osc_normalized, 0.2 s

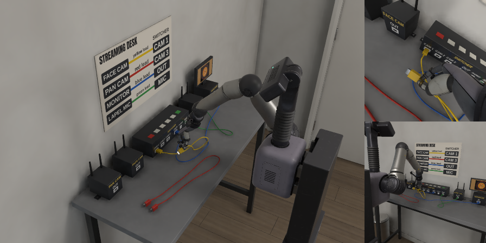R 483 -41 78, -31 35 -88, 92 -12 -37, 0, tips 18 41 101, 17 54 105, 4 34 54, -8 32 49. Base. Camera -210 1170 1164, 42 -72 -56, -86 -51 0

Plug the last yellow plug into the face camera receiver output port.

[-0.004, 0.002, 0.002, 0.000, 0.000, 0.000, 0.99, 0.000, 0.000, 0.000, 0.000, 0.000, 0.000, 0.000, 0.000, 0.000, 0.000, 0.000, 0.000, -0.057, 0.332, 0.001]
